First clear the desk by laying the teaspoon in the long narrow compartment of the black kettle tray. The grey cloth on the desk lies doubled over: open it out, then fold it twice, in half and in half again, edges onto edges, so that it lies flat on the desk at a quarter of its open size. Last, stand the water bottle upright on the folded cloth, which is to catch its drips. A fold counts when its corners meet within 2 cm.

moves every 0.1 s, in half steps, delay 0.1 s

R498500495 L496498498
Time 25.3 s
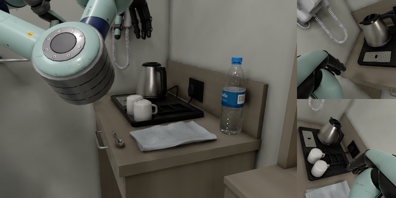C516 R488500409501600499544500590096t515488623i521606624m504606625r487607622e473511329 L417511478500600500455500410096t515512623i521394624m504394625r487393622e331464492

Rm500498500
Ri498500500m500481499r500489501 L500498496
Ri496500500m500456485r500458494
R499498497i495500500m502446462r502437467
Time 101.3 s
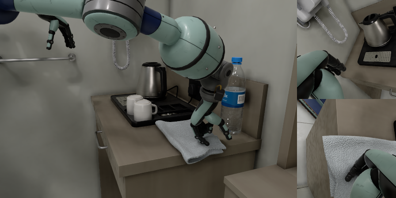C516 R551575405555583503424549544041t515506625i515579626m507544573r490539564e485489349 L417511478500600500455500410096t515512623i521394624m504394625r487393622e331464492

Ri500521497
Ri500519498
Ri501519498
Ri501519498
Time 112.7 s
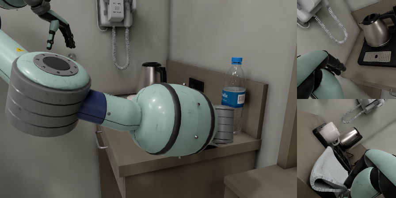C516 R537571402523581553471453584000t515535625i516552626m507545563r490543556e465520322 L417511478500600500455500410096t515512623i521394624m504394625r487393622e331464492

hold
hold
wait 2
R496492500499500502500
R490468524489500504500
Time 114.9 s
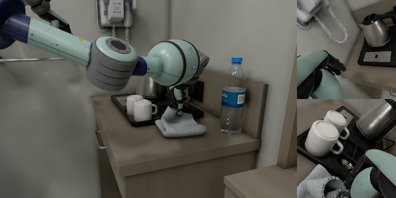C516 R528569449504600495468506595000t515534625i517551625m507545563r490543556e479515371 L417511478500600500455500410096t515512623i521394624m504394625r487393622e331464492

hold
hold
R496498494
hold
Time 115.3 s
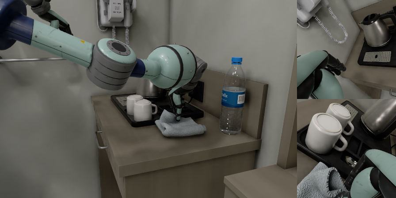C516 R527574451503600491467509594000t515534625i517551625m507545563r490543556e478516375 L417511478500600500455500410096t515512623i521394624m504394625r487393622e331464492

hold
hold
R500500500
R503500504
hold
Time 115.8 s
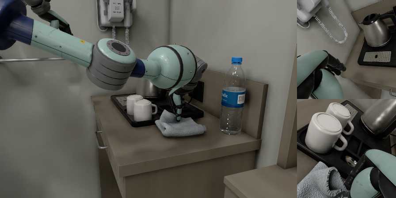C516 R528574451503600491468509594000t515534625i517551625m507545563r490543556e478516376 L417511478500600500455500410096t515512623i521394624m504394625r487393622e331464492

hold
R495496496500502500500
hold
hold
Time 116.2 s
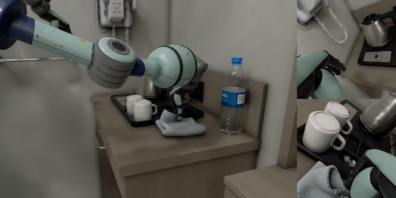C516 R529574452503600491468509594000t515534625i517551625m507545563r490543556e478516378 L417511478500600500455500410096t515512623i521394624m504394625r487393622e331464492

R494498495
hold
Rt501514496i502489496m500500501
Rt500505498i500500499m500499505r500499504
Rt500496499i499512501m500499506r500498508
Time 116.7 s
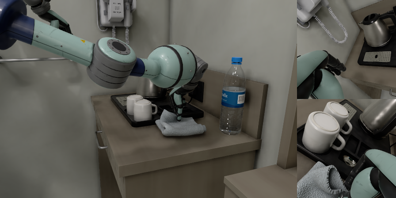C516 R528574452503600491468509594000t515534625i517551626m507545563r490543556e478516378 L417511478500600500455500410096t515512623i521394624m504394625r487393622e331464492

Rt500492499i499515500m500498508r500499507
Rt500491500i499514499m500500506r500499506
Rt500495500i499507499m499500505
Rt500499500i499502500
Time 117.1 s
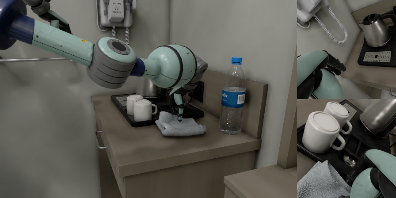C516 R528574452503600491468509594013t515527624i516567625m507543573r490540565e478516378 L417511478500600500455500410096t515512623i521394624m504394625r487393622e331464492

hold
hold
Ri500499500
R495486496
R495462496
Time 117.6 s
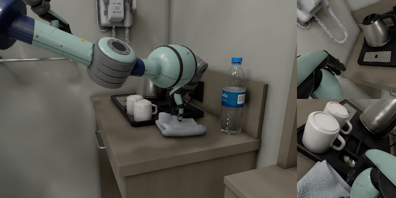C516 R528574452503600491468509594014t515527624i515567626m506543574r490540566e478516378 L417511478500600500455500410096t515512623i521394624m504394625r487393622e331464492

R498448495503506499500
R502454492503514499500
R505468489503526499500
R509480491504540500500
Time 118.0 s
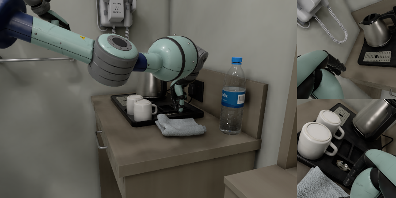C516 R529565452503600492474509596014t515527624i515567626m506543574r490540566e479514374 L417511478500600500455500410096t515512623i521394624m504394625r487393622e331464492

R514490489504550500500
R515494487504552500500
R515492487505552498500
R514492489505552498500
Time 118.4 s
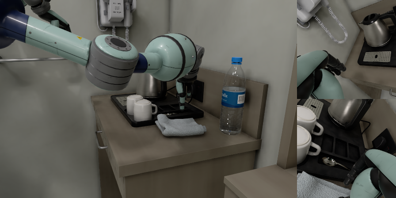C516 R533563450501600493510506599014t515527624i515567626m506543574r490540566e480514365 L417511478500600500455500410096t515512623i521394624m504394625r487393622e331464492

R514492489505550498500
R514494489505550498500
R515494487504552500500
R513492486504552500500e500502513
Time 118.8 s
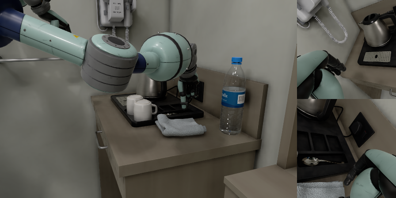C516 R536562449500600496545503589014t515527624i515567626m506543574r490540566e480514358 L417511478500600500455500410096t515512623i521394624m504394625r487393622e331464492

R514490489505552498500
R515492487504552497500
R510494489503540499500
R503496493503520499500
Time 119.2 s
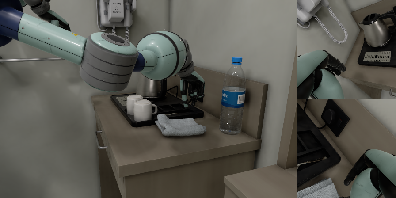C516 R539560447500600499575501566014t515527624i515567626m506543574r490540566e480513356 L417511478500600500455500410096t515512623i521394624m504394625r487393622e331464492

hold
hold
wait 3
R498500495
hold
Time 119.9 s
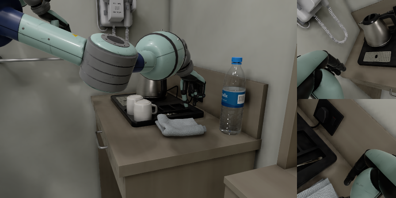C516 R540560447500600500578500563014t515527624i515567626m506543574r490540566e480513356 L417511478500600500455500410096t515512623i521394624m504394625r487393622e331464492

hold
hold
R502514501499520502500t500497500i500503500
R504530506501542503500
R503540512501550503500i500502500
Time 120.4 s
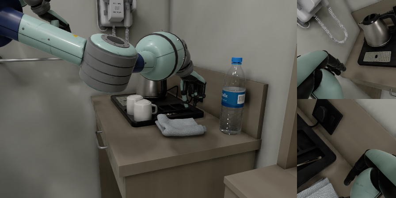C516 R540561447500600499581500559015t515526624i515568626m506543574r490540566e480514357 L417511478500600500455500410096t515512623i521394624m504394625r487393622e331464492

R504538511499550502500
R503536508499546502500
R502534505500540500500
R499528502500526500500
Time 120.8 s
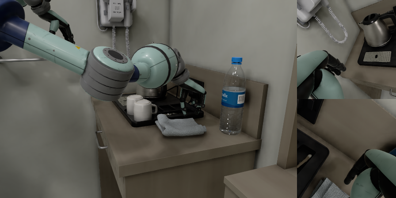C516 R541570450497600500596503526018t515524624i515570626m506543574r490540566e477521368 L417511479500600500456500410096t515512623i521394624m504394625r487393622e331464492

R498524499
R500512496
R498504495
hold
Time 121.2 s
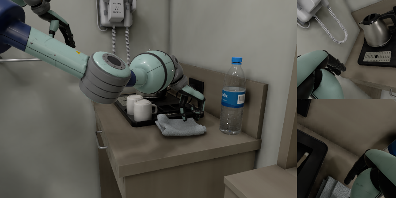C516 R542575450497600500599503515018t515524624i515570626m506543574r490540566e475523372 L417511478500600500455500410096t515512623i521394624m504394625r487393622e331464492

hold
Rt500502500i500498500
Rt500505500i500495500
Rt500505500i500495500
Rt500505500i500494500
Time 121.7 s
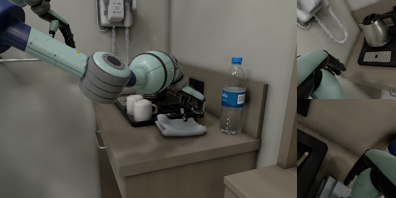C516 R542576450497600500599503515013t515527624i516567626m506543574r490540566e475523372 L417511478500600500455500410096t515512623i521394624m504394625r487393622e331464492

Rt500504500i500494500
Rt500504500i500494500
Rt500504500i501494500
Rt500505500i501494500
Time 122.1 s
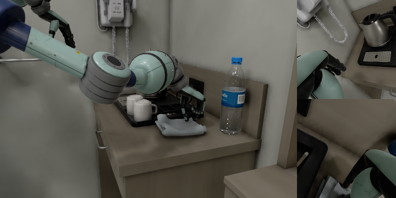C516 R542575450497600500599503515005t515532624i516560626m506543574r490540566e475523372 L417511478500600500455500410096t515512623i521394624m504394625r487393622e331464492

Rt500505500i501493500
Rt499505500i500494500
Rt500505500i501493499
Rt500506500i501493498
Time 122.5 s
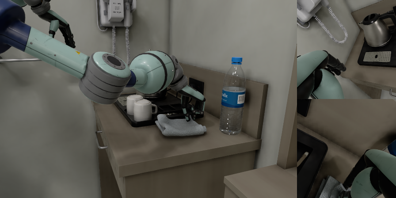C516 R542575450497600500599503515000t515536625i516554626m506543574r490540566e475523372 L417511478500600500455500410096t515512623i521394624m504394625r487393622e331464492

Rt500507499
Rt500506498i500495498
Rt500511497i501490497m501500498r500500498
Rt501513496i502488496m501500497r500500497
R497496496m500500497r500500497
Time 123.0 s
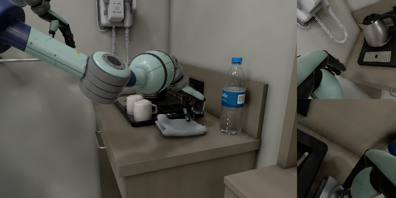C516 R542575450497600500599503515000t515537625i516552626m506543573r490540565e475523372 L417511478500600500455500410096t515512623i521394624m504394625r487393622e331464492

R495490496m500500497r500500497
R495484496m500500497r500500497
R495488496m500500497r500500497
Rm500500497r500500497
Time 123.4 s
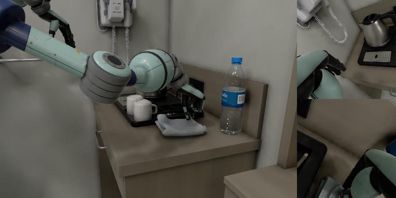C516 R541574450497600500599503515000t515537625i517552626m506543569r490540561e475523372 L417511478500600500455500410096t515512623i521394624m504394625r487393622e331464492

Rm500500497r500501497
Rm500500497
Rm500500497r500501498
R496498505m500501498r500501498
R496498513m500501498
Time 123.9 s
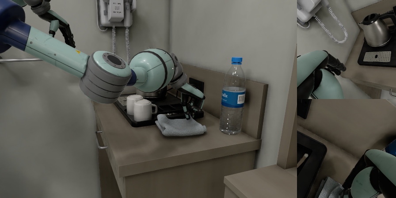C516 R541573450497600500599503515000t515537625i517552626m506543565r490541557e475523372 L417511478500600500455500410096t515512623i521394624m504394625r487393622e331464492

R496500518m500501499r499501499
R495500515m500501499
R496500509r500501500
R498498499
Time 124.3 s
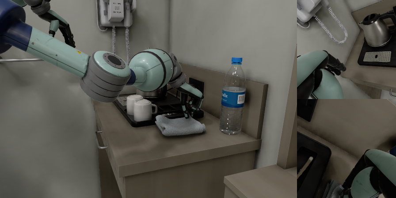C516 R541574454497600500599503515000t515537625i517552626m506545563r489543556e475523376 L417511478500600500455500410096t515512623i521394624m504394625r487393622e331464492

hold
hold
Ri502489496
Rt501507497i501495498m500499502r500499502
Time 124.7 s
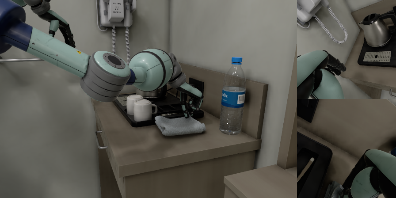C516 R541574454497600500599503515000t515537625i517552626m506545563r490543556e475523376 L417511478500600500455500410096t515512623i521394624m504394625r487393622e331464492

Rt500497499i499506500m500499506r500499505
Rt500491499i498517501m500498508r500496507
Rt500492499i498521501m500499508r500498507
Ri499512498m500500506r500499505
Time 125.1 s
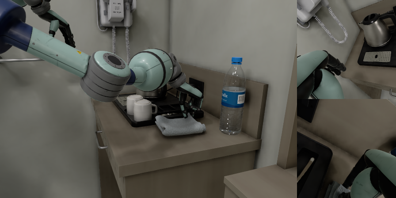C516 R541574454497600500599503515006t515531625i515561627m506543570r490540562e475523376 L417511478500600500455500410096t515512623i521394624m504394625r487393622e331464492

Ri500503499m500500502
Rm500501501
Ri500499500
hold
R497494496
R499476497
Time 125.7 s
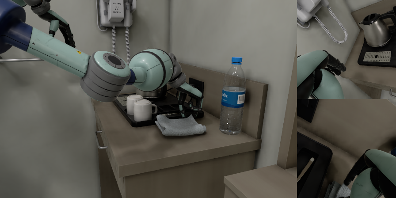C516 R541574454497600500599503515014t515527624i515567625m506544574r490540566e475523376 L417511478500600500455500410096t515512623i521394624m504394625r487393622e331464492

R502458496
R501450489500498500500
R499450479501492498500e513478502
R498454459502480496500
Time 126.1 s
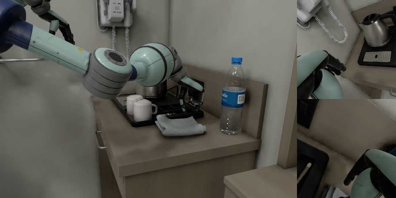C516 R541567454497600500599503516014t515526624i515567625m506544574r490540566e476521375 L417511478500600500455500410096t515512623i521394624m504394625r487393622e331464492

R496462445502470496500
R494478457501478498500
R498490481
hold
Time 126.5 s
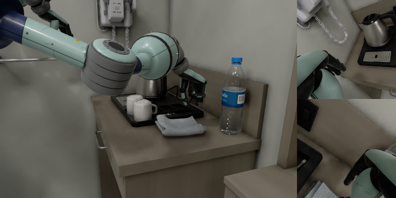C516 R541559446500600500595500531014t515526624i515567625m506544574r490540566e479516361 L417511478500600500455500410096t515512623i521394624m504394625r487393622e331464492

hold
hold
hold
hold
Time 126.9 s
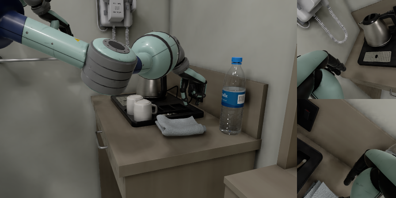C516 R541559446500600500595500532014t515526624i515567625m506544574r490540566e479516361 L417511479500600500455500410096t515512623i521394624m504394625r487393622e331464492

R498498495
hold
hold
hold
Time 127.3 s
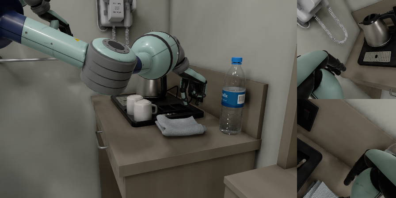C516 R541559446500600500595500532014t515526624i515567625m506544574r490540566e479516361 L417511478500600500455500410096t515512623i521394624m504394625r487393622e331464492

hold
R499524506500510500500t500497500i500503500
R501552516501518503500
R500564522500522504500
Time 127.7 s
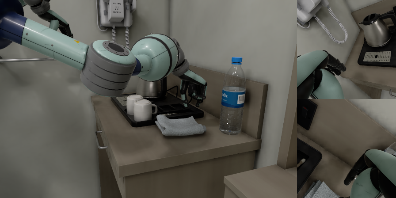C516 R541563447499600500596501527016t515525624i515569625m506544574r490540566e479517363 L417511478500600500455500410096t515512623i521394624m504394625r487393622e331464492

R501558521499520502500
R499546511500512500500
R498528499
R496514494
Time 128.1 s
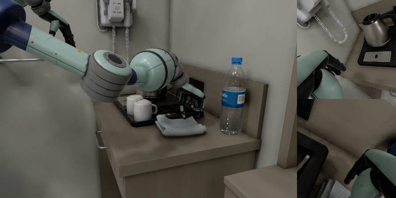C516 R542574451497600500599503516019t515524624i515570625m506544574r490540566e475522372 L417511479500600500456500410096t515512623i521394624m504394625r487393622e331464492

hold
R497498496500502500500
hold
hold
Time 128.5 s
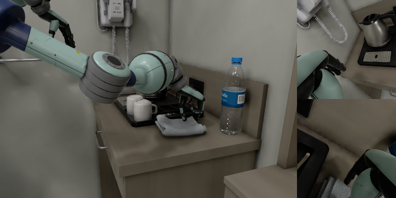C516 R541575451497600500599503515019t515524624i515570625m506544574r490540566e475523373 L417511478500600500455500410096t515512623i521394624m504394625r487393622e331464492

R498498495
hold
Rt500504500i500496500
Rt500505500i500495500
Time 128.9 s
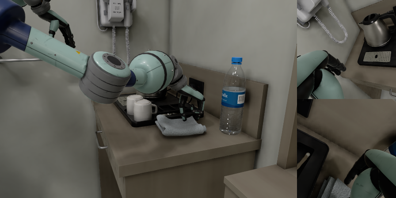C516 R541575451497600500599503515018t515524624i515570625m506544574r490540566e475523373 L417511478500600500455500410096t515512623i521394624m504394625r487393622e331464492

Rt500505500i500495500
Rt500505500i500495500
Rt500504500i500495500
Rt500504500i500494500
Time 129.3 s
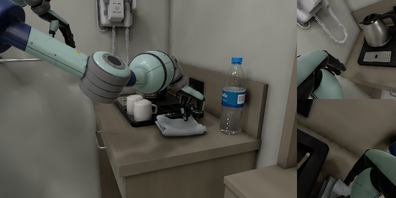C516 R541575451497600500599503515009t515530624i516563626m506544574r490540566e475523373 L417511478500600500455500410096t515512623i521394624m504394625r487393622e331464492

Rt500504500i501494500
Rt500505500i501494500
Rt500505500i501494500
Rt500505500i501494500
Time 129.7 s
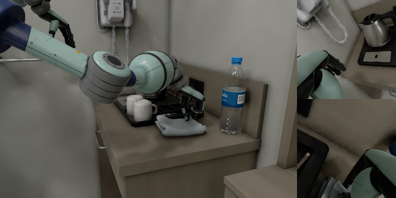C516 R541575451497600500599503515000t515535625i516557626m506544574r490540566e475523373 L417511478500600500455500410096t515512623i521394624m504394625r487393622e331464492

Rt500505500i501494499
Rt500506500i501493498
Rt500507499
Rt500508499i500498499
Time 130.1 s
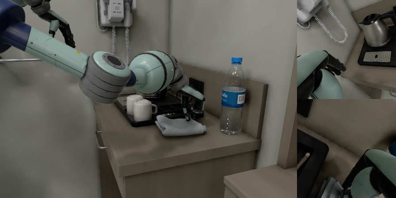C516 R541575451497600500599503515000t515538626i517553626m506544574r490540566e475523373 L417511478500600500455500410096t515512623i521394624m504394625r487393622e331464492

Rt500508497i500494498
Rt501511496i502488496m500500497r500500497
R497494496t501511496i502487496
R495488496m500500497r500500497
